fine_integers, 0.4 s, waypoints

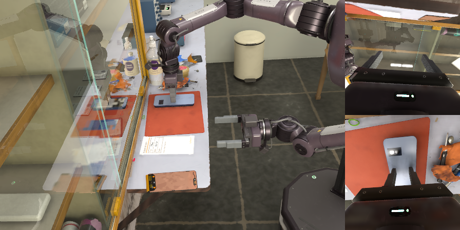R 399 -614 780, 0 -1 -100, -69 -72 0, 35. L 513 -253 858, 72 -70 0, 70 72 0, 110. Camera 1150 344 1555, -50 -65 -58, -75 66 -9
39912,-61422,78009,29075,-11722,54,3452,51317,-25291,85803,6025,14897,-6009,11000

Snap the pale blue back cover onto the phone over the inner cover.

39709,-61261,79051,29067,-11724,65,7452,51322,-25303,85760,6014,14882,-6005,11000
